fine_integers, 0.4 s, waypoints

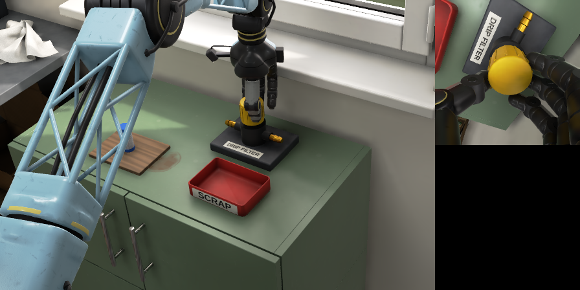R 921 239 921, 5 3 -100, 90 43 5, 40, tips 0 -30 175, 30 31 178, 0 33 178, -30 13 174. Camera -159 -536 1815, 61 51 -60, 58 -81 -9
92139,23925,92136,16628,26348,753,3958,0,-3026,17546,3034,3063,17828,0,3262,17798,-3034,1282,17361

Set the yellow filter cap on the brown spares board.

93270,24548,92326,6516,30625,976,2477,0,-456,16596,3034,1268,17333,0,1593,17388,-3034,1252,17348
